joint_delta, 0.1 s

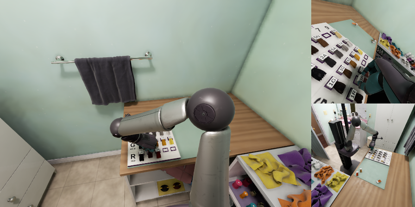R joints -3 29 48 106 -45 89 153, 394 154 61, 1 -1 -100, 10 -100 1, 8, tips 15 31 124, 15 64 125, 7 45 63, -10 42 56, -22 42 51. Torso joints 520. Base. Camera 28 148 640, 79 -6 -61, -7 -100 0

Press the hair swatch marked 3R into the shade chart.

R496508496502497494507492t501514496i502485495m500500500r499499501l500500500 B500500500
